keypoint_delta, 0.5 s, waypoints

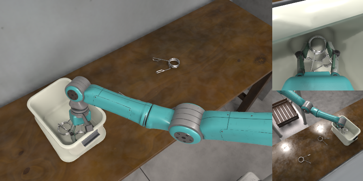R -226 917 436, -9 94 -32, -83 -24 -50, 58. Camera 961, 0 81 59, 100 0 0

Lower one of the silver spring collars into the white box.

R500500500511503508488496494
